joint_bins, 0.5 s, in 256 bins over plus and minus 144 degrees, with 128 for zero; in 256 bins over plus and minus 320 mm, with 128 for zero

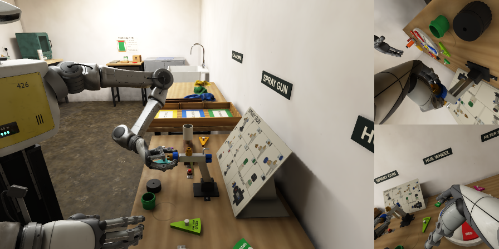R joints 37 51 -41 98 -87 28 -150, 615 -60 200, -8 84 -53, 97 18 13, 104, tips 9 -10 133, 25 112 135, 6 113 135, -11 113 131. L joints 61 68 -116 130 -42 -84 24, 553 277 160, 86 52 1, -50 82 28, 35, tips 14 -25 134, 26 -76 135, 7 -76 135, -11 -43 66. Torso joints 707. Base. Camera 938 -295 596, -45 80 -40, 87 49 -1

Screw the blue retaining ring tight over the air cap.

128 128 128 128 128 128 128 255 128 128 128 128 128 128 128 128 128 128 128 128 144 119 123 135 171 116 91 50 128 128 128 128 128 128 128 128 128 128 127 126 129 128 128 128
